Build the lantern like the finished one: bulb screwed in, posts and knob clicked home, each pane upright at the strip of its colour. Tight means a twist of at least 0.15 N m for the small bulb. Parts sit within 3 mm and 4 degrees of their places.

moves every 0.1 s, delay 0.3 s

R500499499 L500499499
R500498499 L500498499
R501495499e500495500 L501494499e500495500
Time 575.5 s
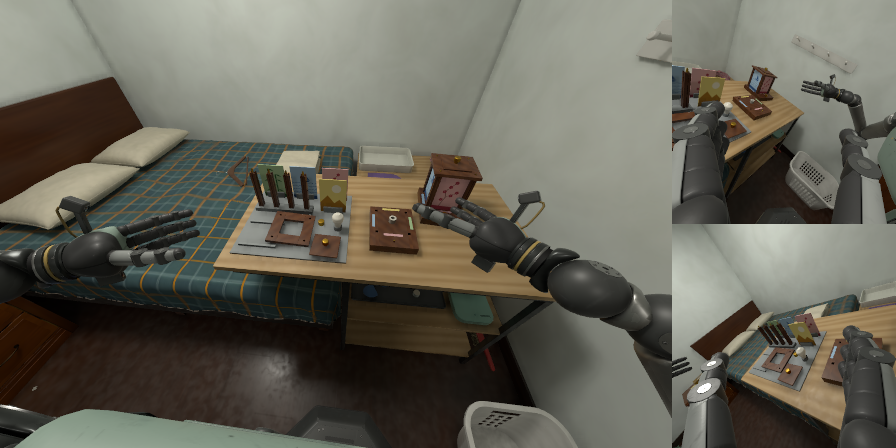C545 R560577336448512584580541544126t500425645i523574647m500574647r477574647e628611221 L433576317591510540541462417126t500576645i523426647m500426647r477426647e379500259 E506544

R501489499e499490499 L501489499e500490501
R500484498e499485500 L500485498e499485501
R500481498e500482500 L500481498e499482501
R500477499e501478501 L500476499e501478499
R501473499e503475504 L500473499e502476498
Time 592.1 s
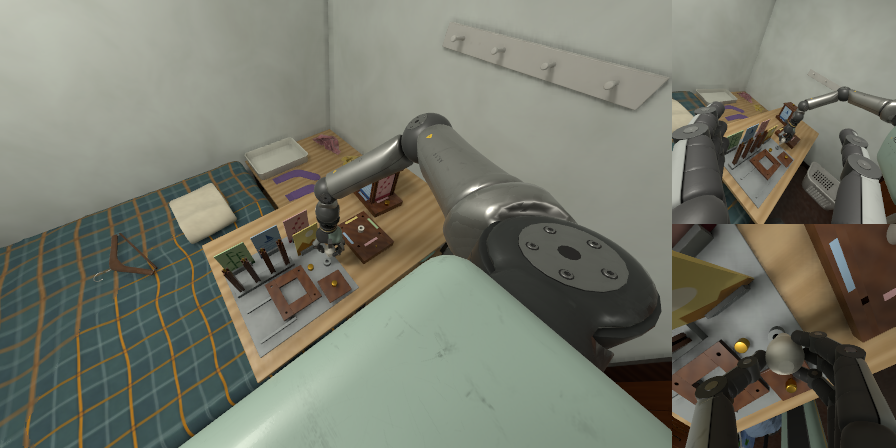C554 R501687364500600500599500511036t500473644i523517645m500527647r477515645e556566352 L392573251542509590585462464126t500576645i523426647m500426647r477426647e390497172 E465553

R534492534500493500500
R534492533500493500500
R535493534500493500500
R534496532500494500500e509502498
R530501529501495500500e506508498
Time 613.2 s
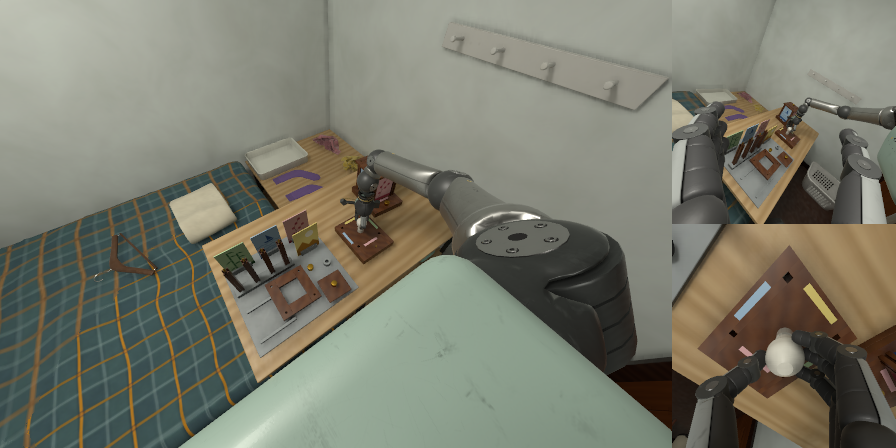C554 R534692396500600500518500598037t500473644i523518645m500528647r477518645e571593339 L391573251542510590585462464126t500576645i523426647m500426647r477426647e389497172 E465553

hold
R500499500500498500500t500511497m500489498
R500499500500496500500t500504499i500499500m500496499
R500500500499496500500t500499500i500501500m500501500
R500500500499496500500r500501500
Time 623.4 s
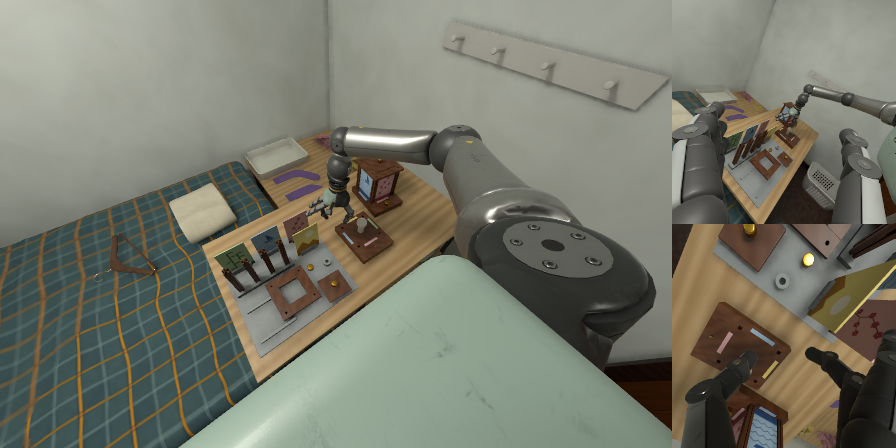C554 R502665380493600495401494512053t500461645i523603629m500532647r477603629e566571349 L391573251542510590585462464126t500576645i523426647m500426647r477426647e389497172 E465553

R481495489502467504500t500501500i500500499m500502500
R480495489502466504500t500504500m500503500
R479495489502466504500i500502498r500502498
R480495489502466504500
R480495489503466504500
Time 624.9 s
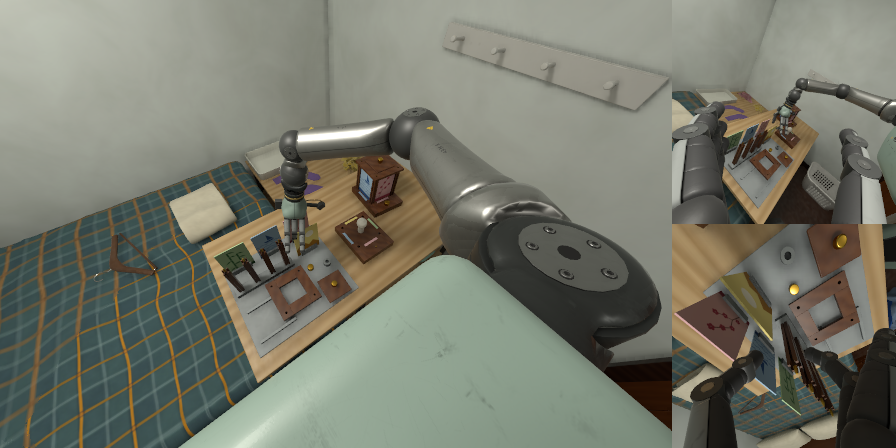C554 R465659362485598489526493404047t500466645i523599632m500532646r477601631e542564352 L392573251542510590585462464126t500576645i523426647m500426647r477426647e389497172 E465553

R493511495501492502500
R500508498
hold
R502499500500500501500
hold
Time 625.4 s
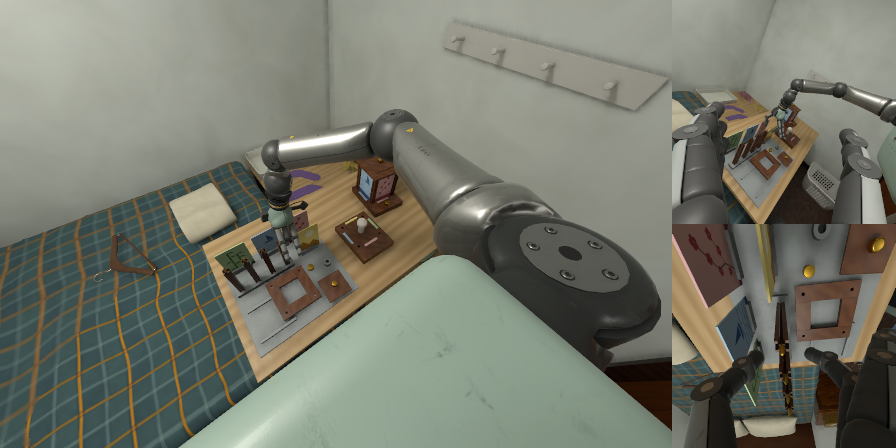C554 R456663358484598488557499418047t500466645i523599633m500532646r477601631e535565351 L392573251542510590585462464126t500576645i523426647m500426647r477426647e390497172 E465553

R501499499
R501501499t500502500m500499500r500502498
R499509499t500505500m500495500
R498518498t500509500m500492500
R497521497t500511500m500489500r500502498
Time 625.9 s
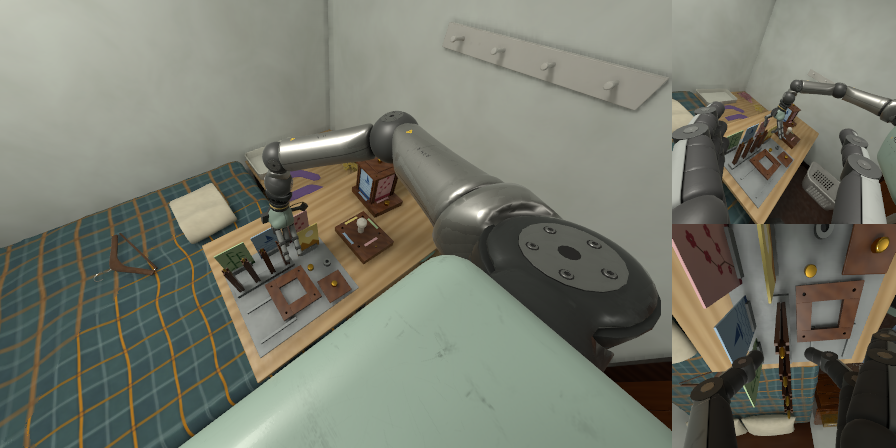C554 R456663358483598488557500418047t500466645i523599633m500532646r477601631e535566351 L392573251542510590585462464126t500576645i523426647m500426647r477426647e389497172 E465553

R497518498t500512500m500489500
R499510499t500512500m500489500
Rt500504499i500504497m500495499r500502498
Rt500516493i500502499m500477490r500500499
R502499500t500508497i500503497m500488496r500502498
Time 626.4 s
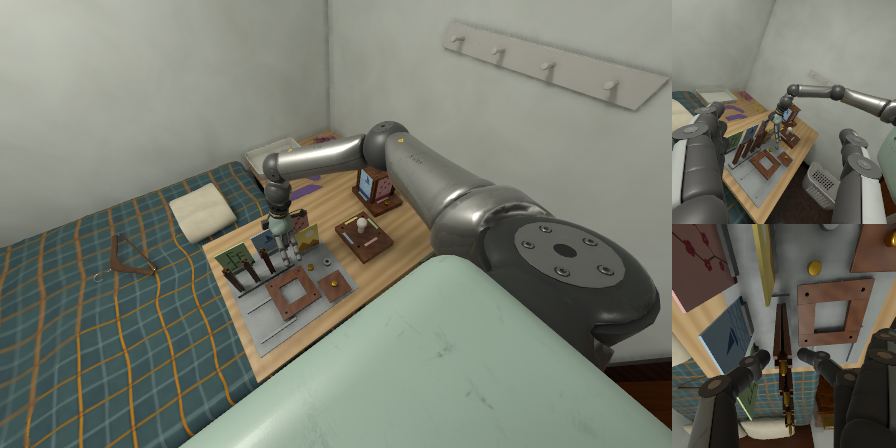C554 R454672357483598488557499418024t500478645i523599633m500520646r477600631e531571349 L392573251542510590585462464126t500576645i523426647m500426647r477426647e389497172 E465553

Rt500522490i500499501m500469484r500500499
Rt500534481i500496503m500454467r500498501
Rt500537477i500494505m500451461r500495504
Rt500536477i500493505r500495503
Ri500494505m500451461r500497502
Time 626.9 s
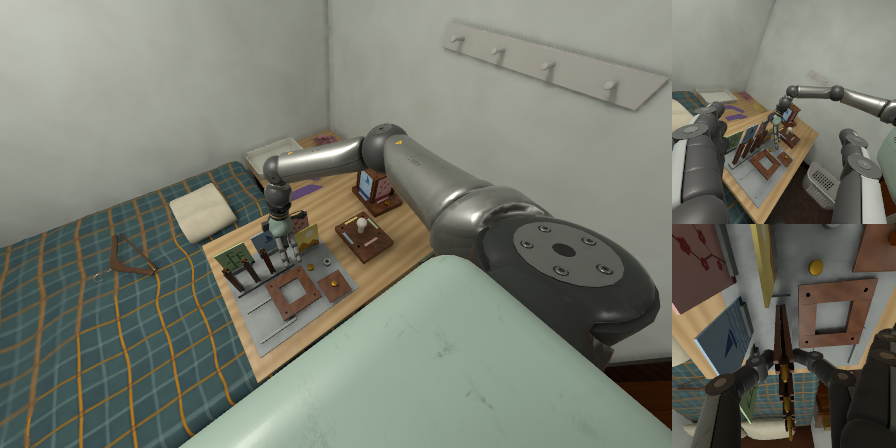C554 R454672357483598488557500418014t500483644i523599632m500515645r477597634e531571349 L392573251542510590585462464126t500576645i523426647m500426647r477426647e389497172 E465553

Ri500494504r500498501
R502499500i500494504
hold
Ri500496503r500503498
hold
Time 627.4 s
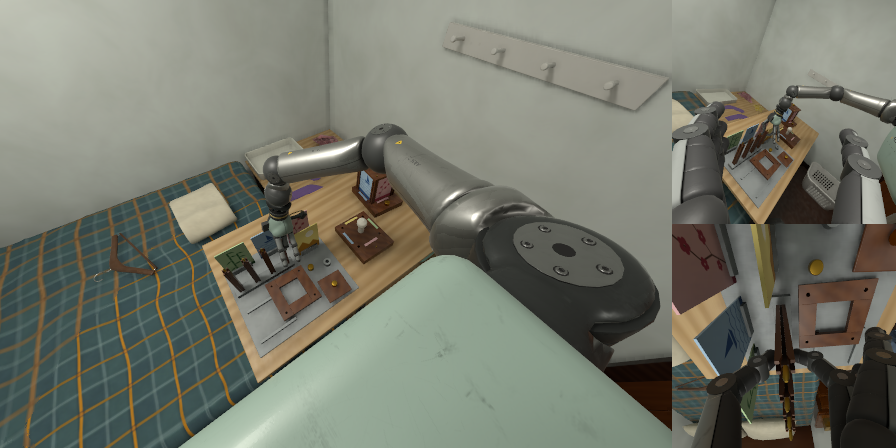C554 R454672357483598488557500418012t500485644i523590639m500515645r477587642e531571349 L392573251542510590585462464126t500576645i523426647m500426647r477426647e389497172 E465553

hold
R502490500t500534478i500502499
R501480501500501501500
R496472507500505500500
R494470515500509499500e490482502
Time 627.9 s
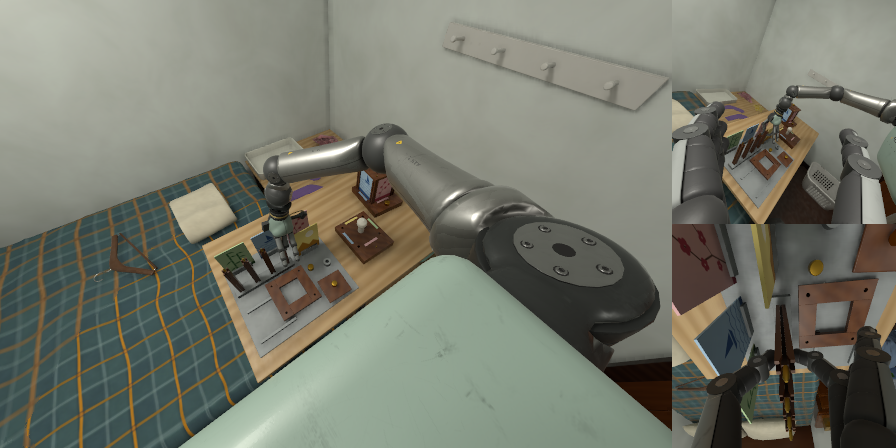C554 R454672357483598488557500418012t500485644i523586642m500515645r477586642e532570349 L392573251542510590585462464126t500576645i523426647m500426647r477426647e389497172 E465553

R503476528500513498500
R518487536500516498500
R530494537500518498500
R537498532501518498500
R538500527501518499500
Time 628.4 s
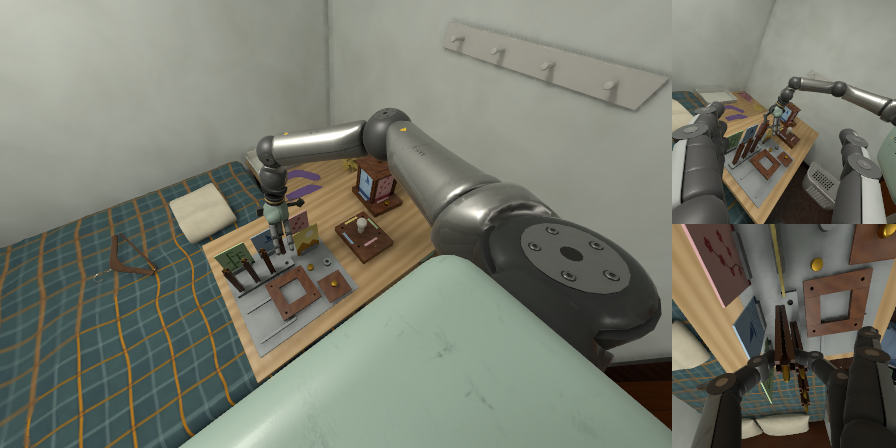C554 R454659366483598491543499410012t500485643i523587641m500515645r477586642e533563351 L392573251542509590585462464126t500576645i523426647m500426647r477426647e390497172 E465553

R536499525500519499500
R535499524500519499500
R533499522501518499500
R533499522501518499500
R534499523500518500500
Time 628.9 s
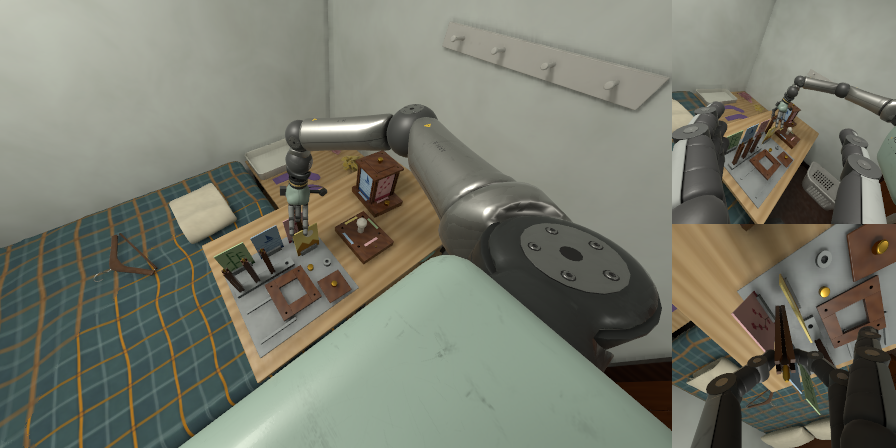C554 R472658382483599497509498400012t500485643i523587641m500515645r477586642e547563352 L392573251542510590585462464126t500576645i523426647m500426647r477426647e389497172 E465553

R534500522500518500500
R534499522501519500500
R534499521501518500500
R534499521500518501500
R535499520500518501500
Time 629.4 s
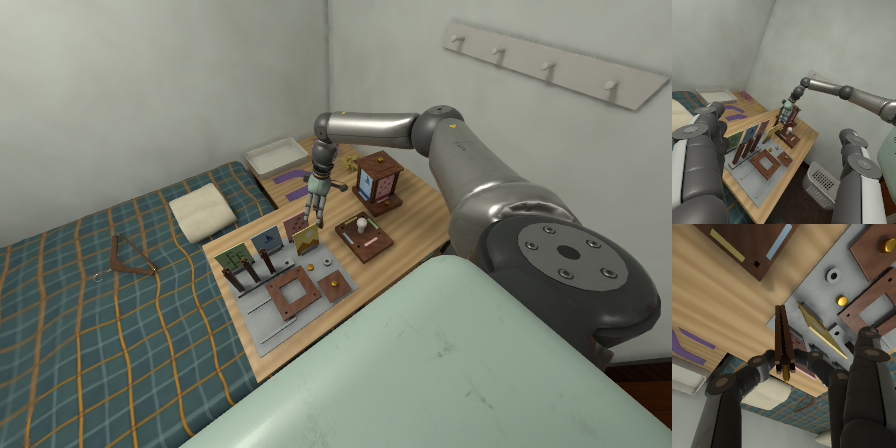C554 R491658395484599503474499403012t500485643i523587641m500515645r477586642e560564352 L392573251542510590585462464126t500576645i523426647m500426647r477426647e389497172 E465553

R538499520501518501500
R541499519501519501500e520498496
R543499517501519501500e520498496
R545500516501518502500e522499495
R548502515501517502500
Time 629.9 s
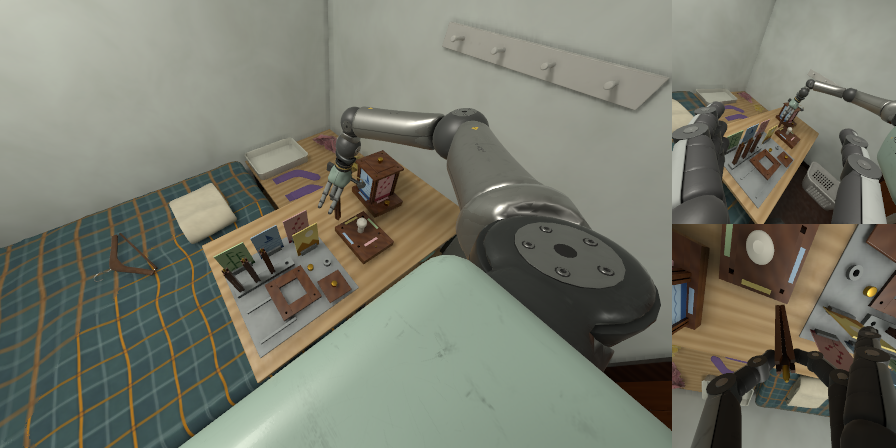C554 R511658407485598509443499418012t500485643i523587641m500515645r477586642e571564349 L392573251542510590585462464126t500576645i523426647m500426647r477426647e389497172 E465553

R543506513500514502500
R535511510500511501500
R522514506501507501500
R507513502501503500500
R501508499500501500500
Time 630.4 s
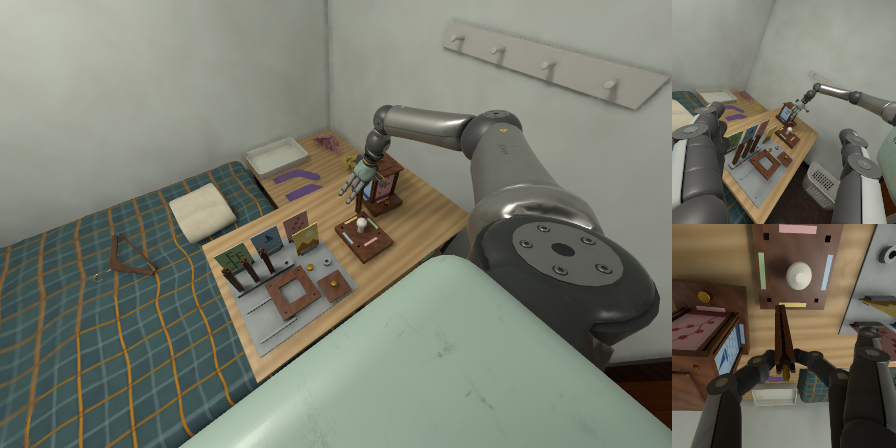C554 R534660415485598514420497440012t500485643i523587641m500515645r477586642e582564346 L391573251542510590585462464126t500576645i523426647m500426647r477426647e389497172 E465553

hold
hold
hold
hold
hold
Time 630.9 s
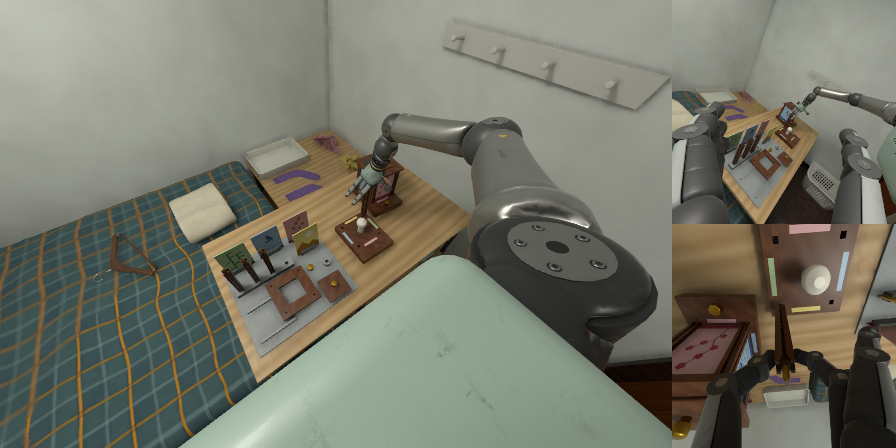C554 R538665416485598515418497443012t500485643i523587641m500515645r477586642e582566345 L391573251542510590585462464126t500576645i523426647m500426647r477426647e389497172 E465553

hold
R499499498
hold
Rt500534479m500450460
hold
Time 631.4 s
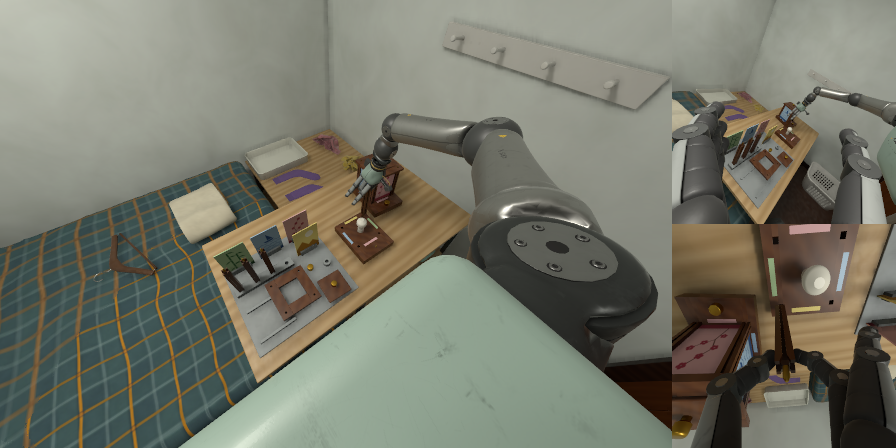C554 R538665416485598515418497443012t500485643i523587641m500515645r477586642e582566345 L391573251542510590585462464126t500576645i523426647m500426647r477426647e389497172 E465553

hold
R500500500
R500501501499500500500
R500502501
R500503501499500500500
R500504500
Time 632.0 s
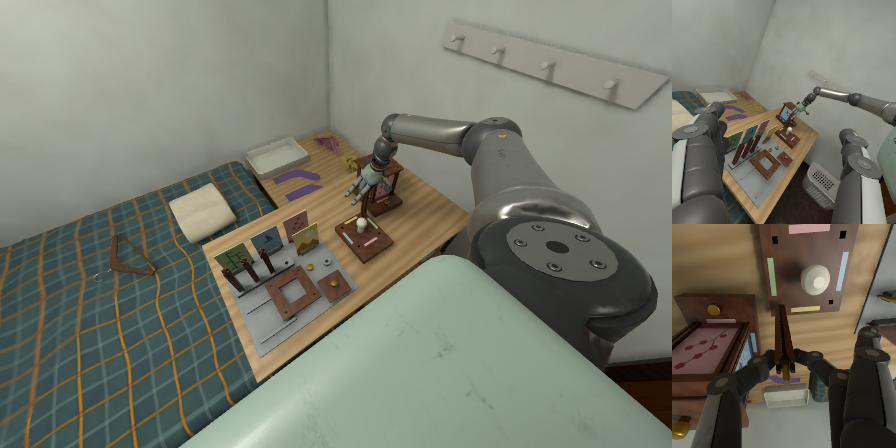C554 R537666416485598515418496443012t500485643i523587641m500515645r477587642e581566346 L391573251542510590585462464126t500576645i523426647m500426647r477426647e389497172 E465553

R500504500
R501503499
R501503498
R501504499
R500504499
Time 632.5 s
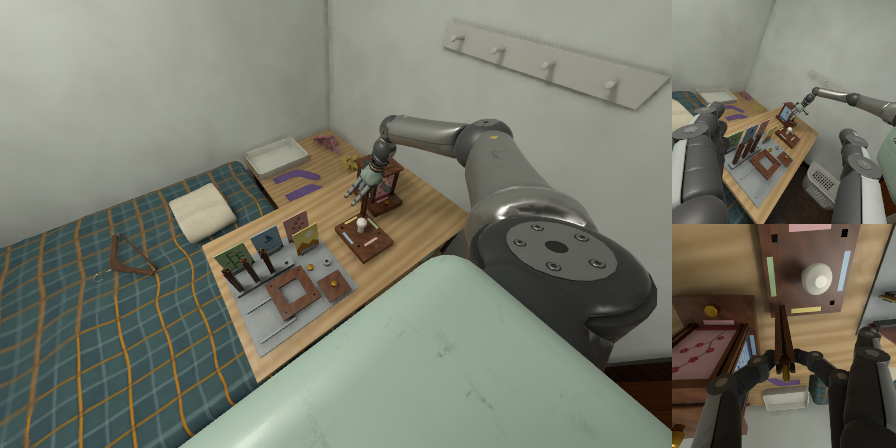C554 R537668417485598514418496443012t500485643i523587641m500515645r477587642e579567346 L391573251542510590585462464126t500576645i523426647m500426647r477426647e389497172 E465553

R500504499
R500503499
R500502499
hold
hold
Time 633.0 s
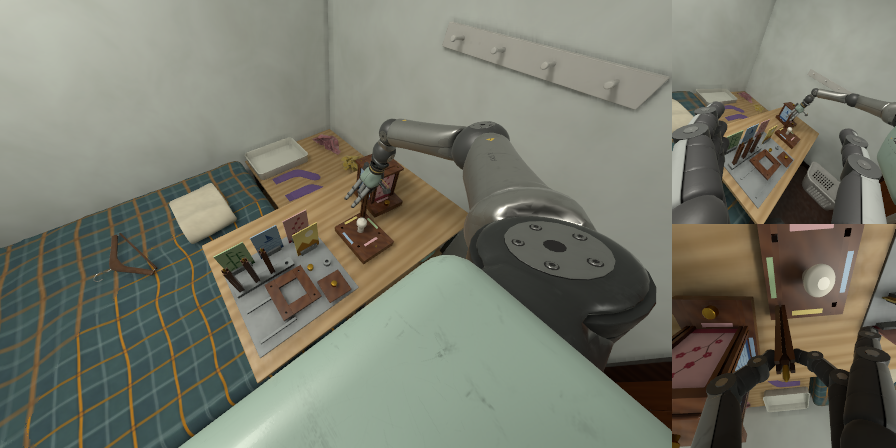C554 R537670417485598514418496443012t500485643i523587641m500515645r477587642e578569346 L391573251542510590585462464126t500576645i523426647m500426647r477426647e389497172 E465553

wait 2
R501503499
R501506498
R501508498
R502510498
R501511498
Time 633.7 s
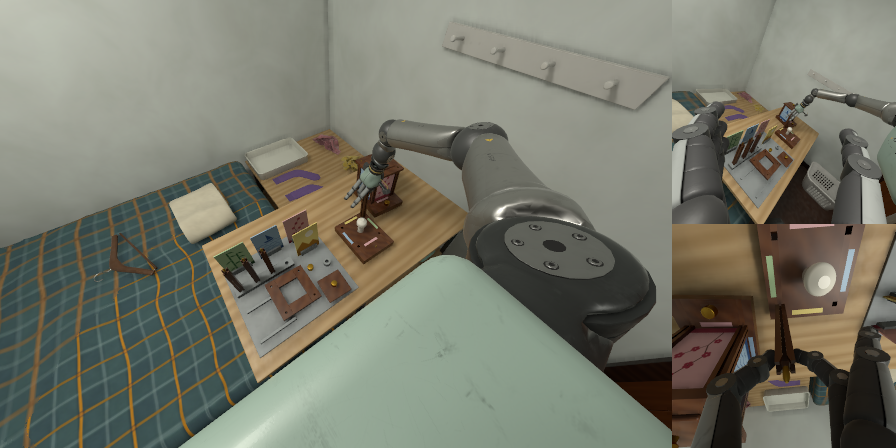C554 R537671418485598514418496443012t500485643i523587641m500515645r477587641e577569347 L391573251542510590585462464126t500576645i523426647m500426647r477426647e389497172 E465553

R501514498t500534478m500451461
R501516498
R501516498
R501514498
R501514498
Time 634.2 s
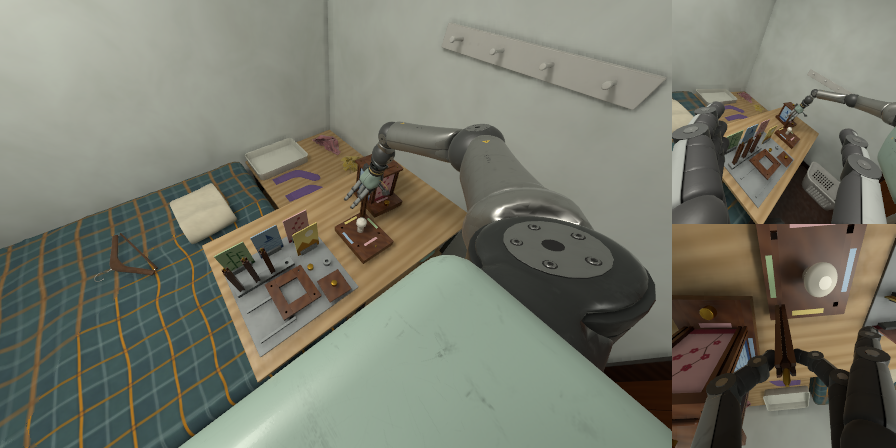C553 R537673418485598514417496444012t500485643i523587641m500515645r477587641e576570348 L391573252542509590585462464126t500576645i523426647m500426647r477426647e389497173 E465553

hold
hold
hold
R501509497t500518491i500501500m500470485r500501499
R501507497t500499500m500499500r500501500
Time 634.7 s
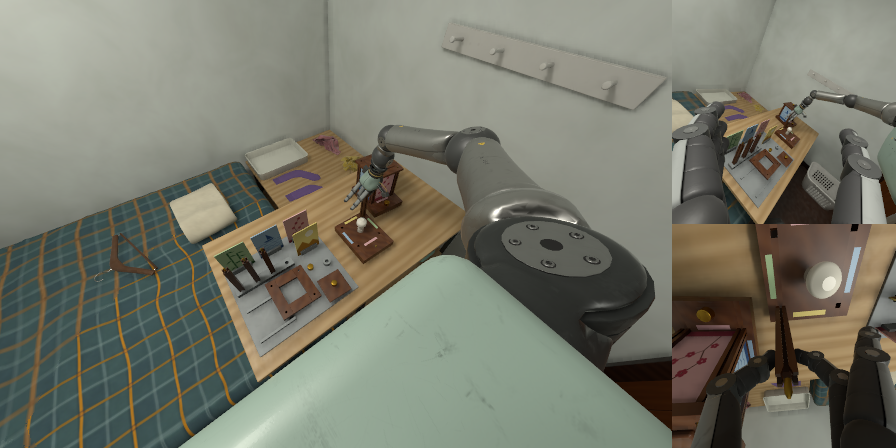C553 R537675419485598515417496444012t500486643i523587641m500516645r477587641e575571348 L391573252542509590585462464126t500576645i523426647m500426647r477426647e389497173 E465553

R502501497m500500501
R503492495499500500500r500501499
R506480489499502500500t500501500i500499501m500500499
R509472481499504500500t500500499m500500499
R513481466499505500500t500496500i500500501m500504499r500502499
R514495454498507501500t500490500i500508495m500509500r500508495
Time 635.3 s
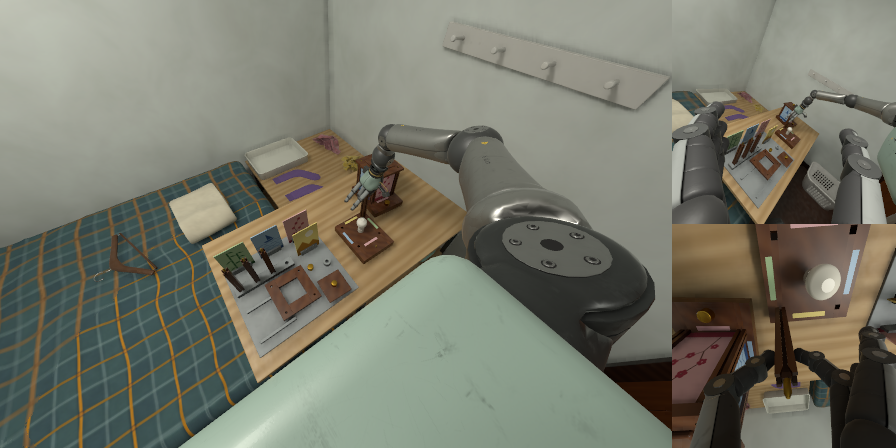C554 R538673416485598513417495444017t500483643i523588641m500517646r477586641e580569345 L391573251542510590585462464126t500576645i523426647m500426647r477426647e389497171 E465553

R507506450497509501500t500486502i500507495m500513501r500512492e529494485
R496510451497510501500t500485501i500511491m500514501r500511491
R484511455497510501500t500489501i500507494r500508493
R477512457496511500500i500507495r500507494
R470512458496512500500t500496500r500507494
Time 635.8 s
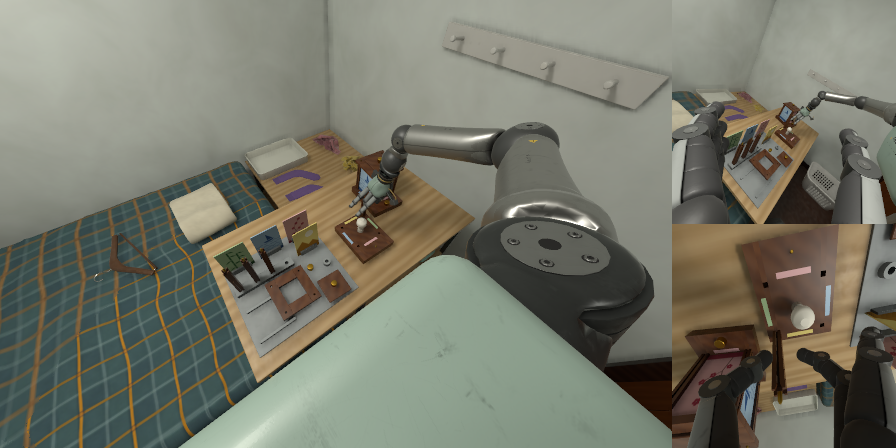C554 R542668396486598512411493456035t500473644i523591638m500526646r477595636e597564338 L391572251542510590585462464126t500576645i523426647m500426647r477426647e389497172 E465553

R467512460497512500500i500504496r500507494
R468511462497512500500i500504497r500504496
R468511462497512501500i500504496r500501498
R467511462497512501500i500505496e478513508
R467512462497512500500
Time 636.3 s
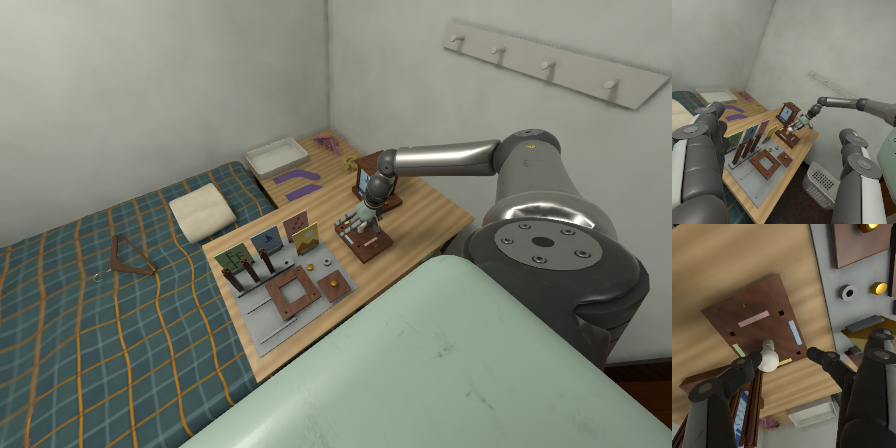C554 R527675373488599509403491476051t500465645i523596635m500534646r477602630e594570339 L391573251542510590585462464126t500576645i523426647m500426647r477426647e389497172 E465553

R466512463497512500500r500501500
R466512464497512500500i500504496r500500501
R464513466497512500500i500503497r500500501
R462514470497511500500i500503497
R463514482498509500500e460517504
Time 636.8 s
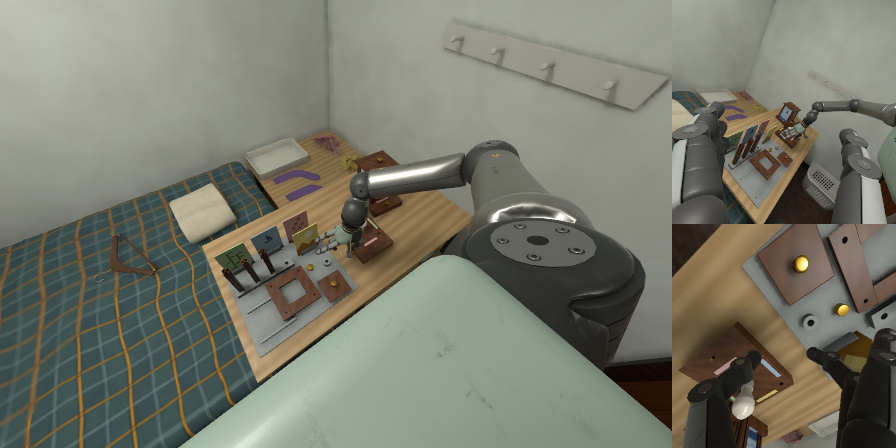C554 R509682354490599506401490500052t500464645i523600632m500534646r477603628e580579343 L391573251542510590585462464126t500576645i523426647m500426647r477426647e389497172 E465553

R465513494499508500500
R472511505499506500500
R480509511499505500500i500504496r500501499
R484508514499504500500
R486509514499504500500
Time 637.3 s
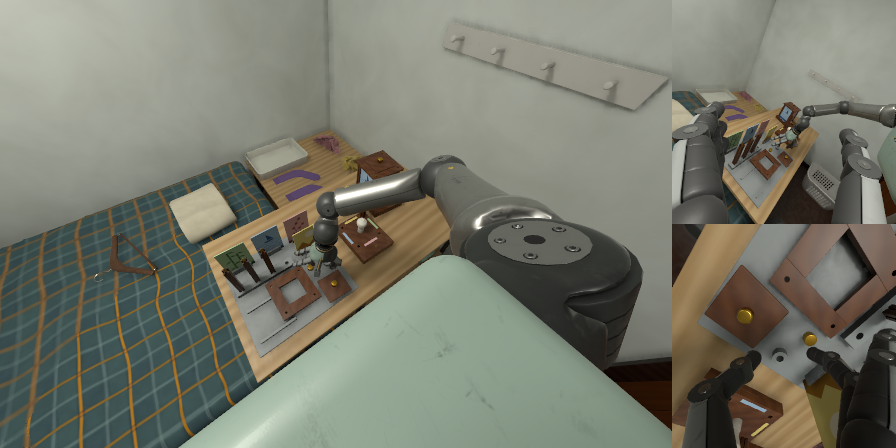C554 R489690344491600504402490518052t500464645i523600632m500534646r477602630e561588344 L391573251542510590585462464126t500576645i523426647m500426647r477426647e389497172 E465553

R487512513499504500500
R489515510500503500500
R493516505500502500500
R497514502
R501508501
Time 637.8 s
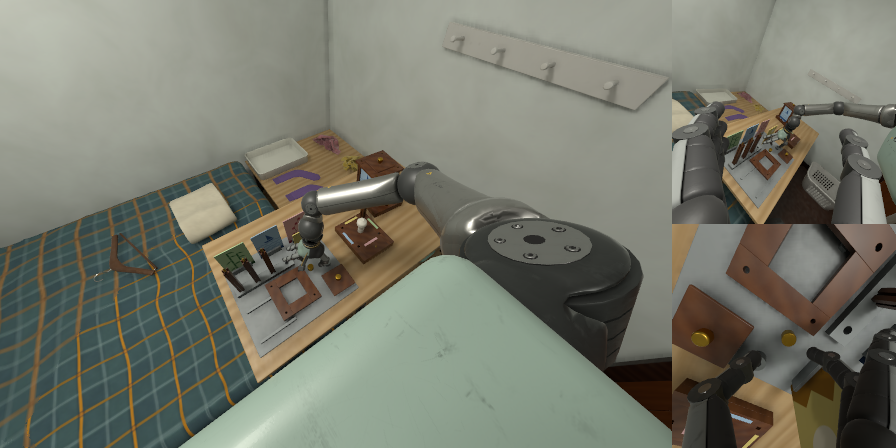C554 R480696351492600502404492526052t500464645i523600632m500534646r477602630e551592343 L391573251542510590585462464126t500576645i523426647m500426647r477426647e389497172 E465553

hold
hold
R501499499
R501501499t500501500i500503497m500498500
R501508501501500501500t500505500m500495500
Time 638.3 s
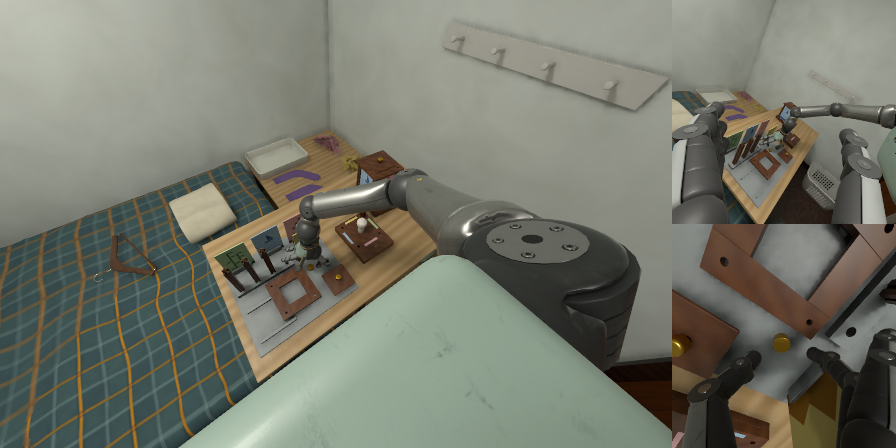C554 R478701353492600502404492527052t500464645i523600632m500534646r477602630e549594342 L392573251542510590585462464126t500576645i523426647m500426647r477426647e389497172 E465553

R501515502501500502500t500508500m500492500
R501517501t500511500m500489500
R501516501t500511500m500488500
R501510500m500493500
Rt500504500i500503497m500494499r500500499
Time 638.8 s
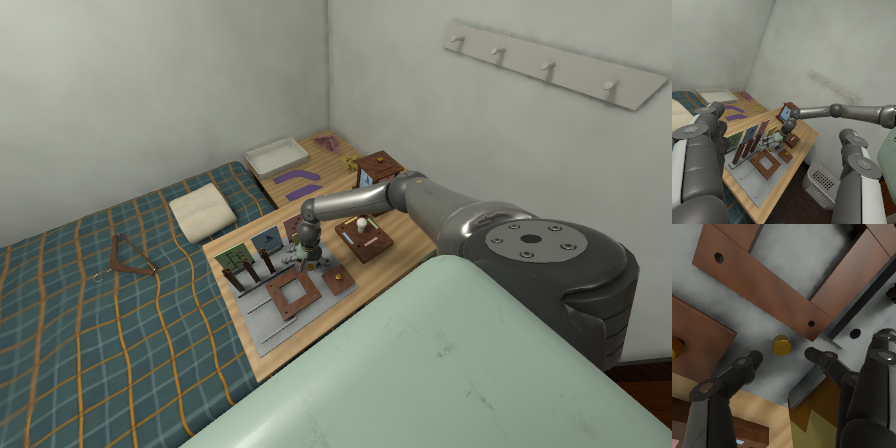C554 R478706353491600503404490527043t500469645i523599632m500529646r477601630e548596341 L391573251542510590585462464126t500576645i523426647m500426647r477426647e389497172 E465553

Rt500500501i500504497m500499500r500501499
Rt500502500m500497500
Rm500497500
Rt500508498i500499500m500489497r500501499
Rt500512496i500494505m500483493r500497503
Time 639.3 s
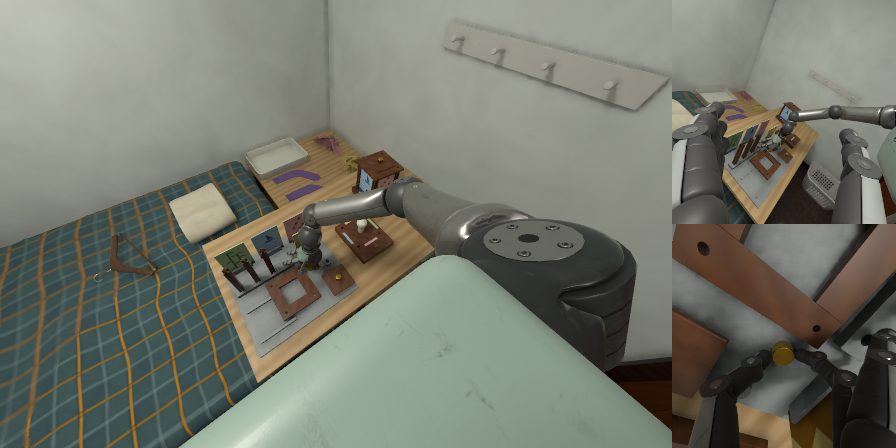C554 R478709353490599503404490527025t500477645i523600632m500520646r477600632e547598340 L392573251542510590585462464126t500576645i523426647m500426647r477426647e389497172 E465553

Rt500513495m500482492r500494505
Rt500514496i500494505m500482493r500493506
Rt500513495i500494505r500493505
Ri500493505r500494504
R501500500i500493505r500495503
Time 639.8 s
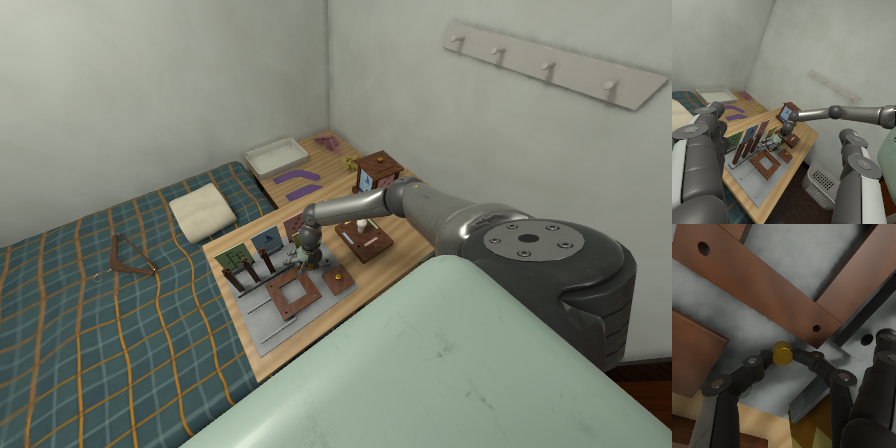C554 R478709353490599503404490527020t500479645i523597634m500517646r477597634e547598340 L391573251542510590585462464126t500576645i523426647m500426647r477426647e389497172 E465553

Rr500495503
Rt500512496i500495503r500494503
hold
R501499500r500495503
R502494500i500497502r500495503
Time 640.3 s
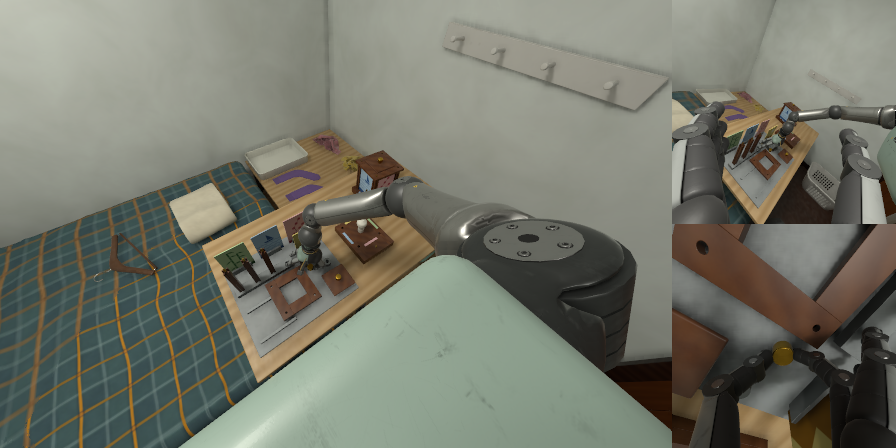C554 R478709353490599503404490527020t500480644i523589640m500517646r477588640e547598340 L392573251542510590585462464126t500576645i523426647m500426647r477426647e389497172 E465553

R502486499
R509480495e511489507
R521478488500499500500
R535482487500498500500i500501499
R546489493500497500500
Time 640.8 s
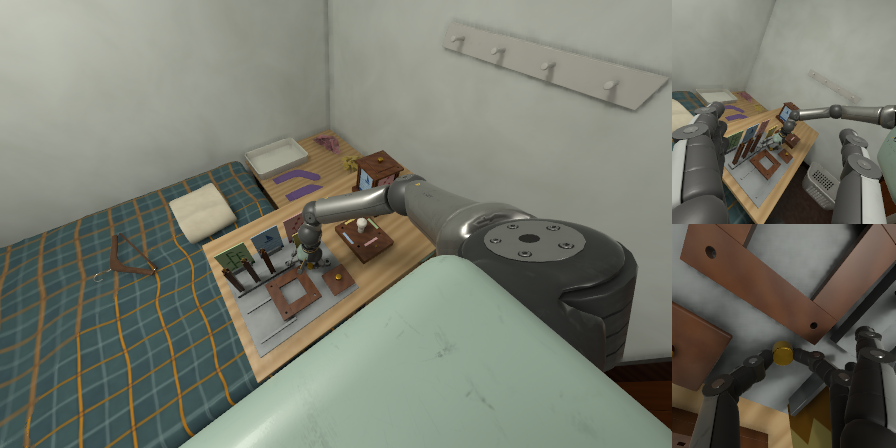C554 R479704352490599503404490527020t500479644i523584643m500517646r477580645e550595341 L392573251542510590585462464126t500576645i523426647m500426647r477426647e389497172 E465553

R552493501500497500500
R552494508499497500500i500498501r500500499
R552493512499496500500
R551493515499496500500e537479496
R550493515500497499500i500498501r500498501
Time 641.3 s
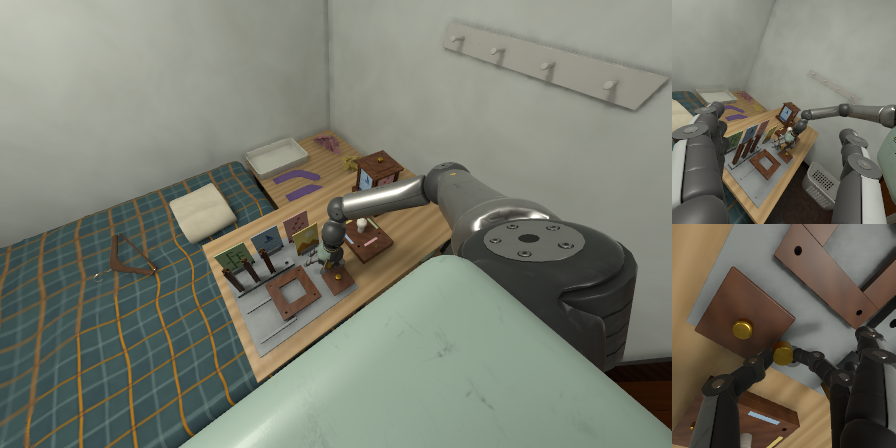C554 R503698350490599503403490522020t500479644i523585642m500517646r477579645e573588342 L391573251542510590585462464126t500576645i523426647m500426647r477426647e389497172 E465553

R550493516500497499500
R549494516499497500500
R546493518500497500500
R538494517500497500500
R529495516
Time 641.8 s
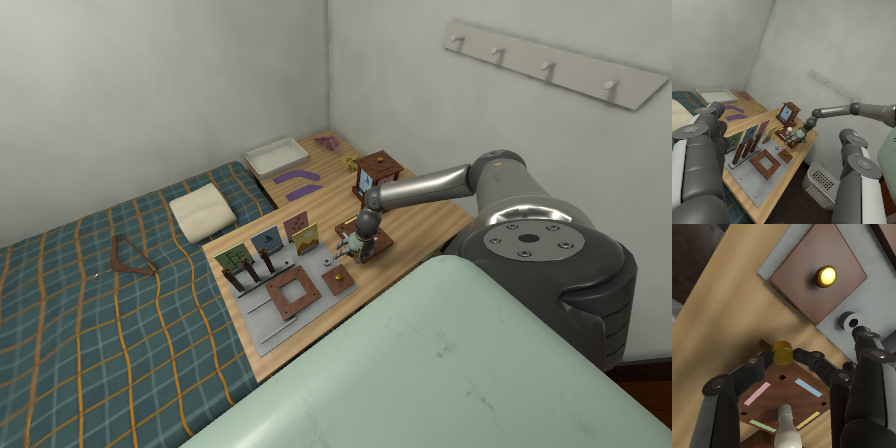C554 R530694359491600502402491516020t500479644i523582644m500517646r477578645e592577337 L391573251542510590585462464126t500576645i523426647m500426647r477426647e389497172 E465553

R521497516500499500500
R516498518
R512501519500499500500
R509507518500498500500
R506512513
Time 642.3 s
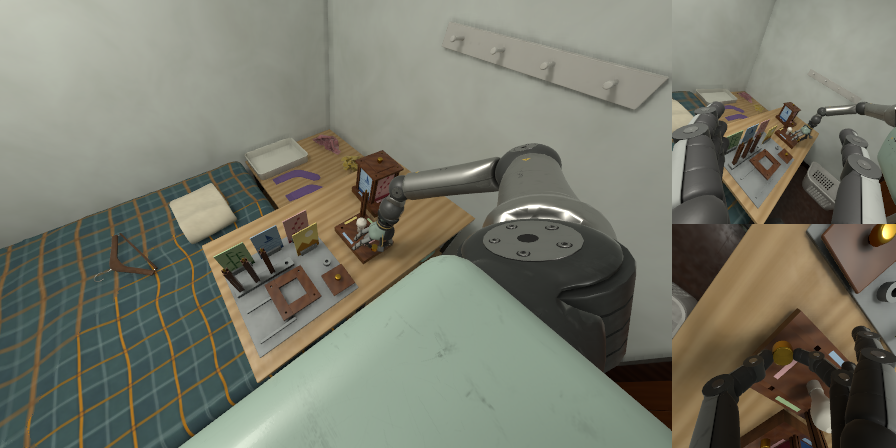C554 R545692368491600501401491512020t500479644i523582644m500517646r477577645e599573334 L391573251542510590585462464126t500576645i523426647m500426647r477426647e389497172 E465553

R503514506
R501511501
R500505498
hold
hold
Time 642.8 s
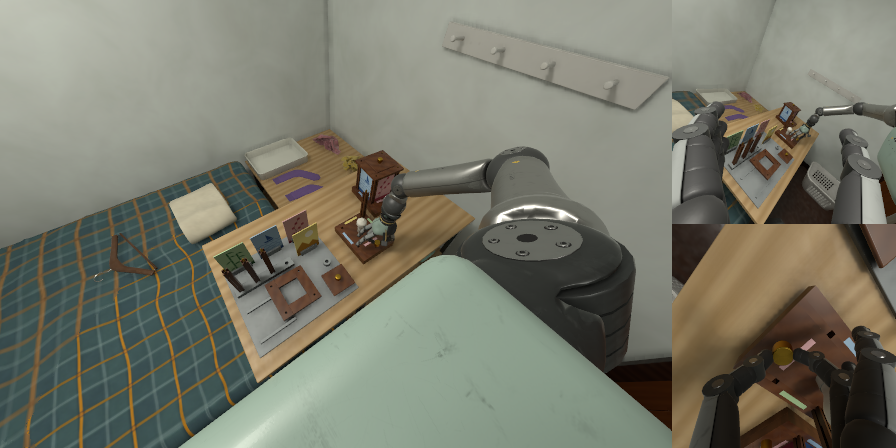C554 R548698374491600501401491511020t500479644i523582644m500517646r477577645e595576336 L391573251542510590585462464126t500576645i523426647m500426647r477426647e389497172 E465553

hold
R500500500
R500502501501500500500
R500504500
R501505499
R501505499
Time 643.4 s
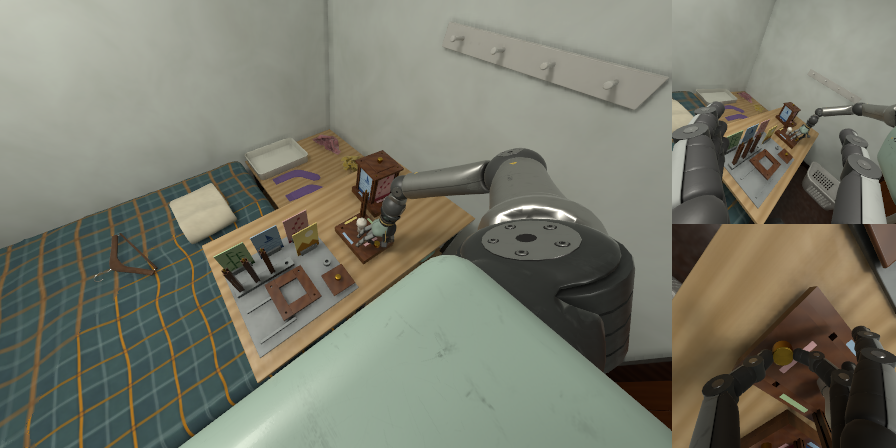C554 R548699374491600501401491511020t500479644i523582644m500517646r477577645e595577336 L391573251542510590585462464126t500576645i523426647m500426647r477426647e389497172 E465553

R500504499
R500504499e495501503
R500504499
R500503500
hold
